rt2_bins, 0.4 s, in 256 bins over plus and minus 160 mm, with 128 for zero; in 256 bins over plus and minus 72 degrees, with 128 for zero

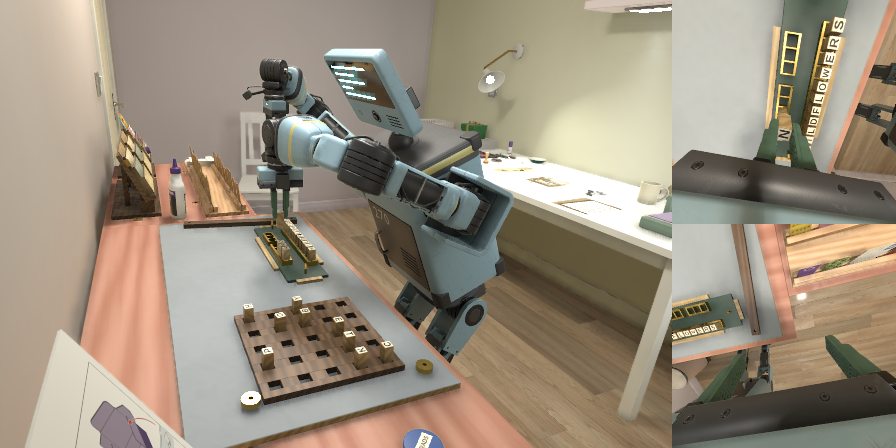R 365 -351 1257, 0 0 -100, 0 -100 0, 110. L 450 9 1123, 0 0 -100, -99 10 0, 16. Base. Camera 761 1087 1509, -38 -86 -35, -92 39 4

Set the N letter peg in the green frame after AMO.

0 128 128 128 128 128 128 0 129 122 98 128 128 136 255 128 128 128
